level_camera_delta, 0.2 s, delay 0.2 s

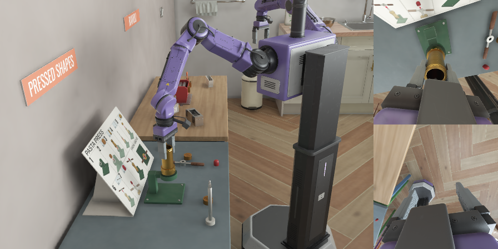R 449 495 2322, 0 100 0, 81 0 59, 94. L -104 678 1227, 0 100 0, 52 0 86, 45. Base. Camera 873, -2 42 91, 100 4 0

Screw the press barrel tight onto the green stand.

R500500500 L500500500500610500490 B500500500
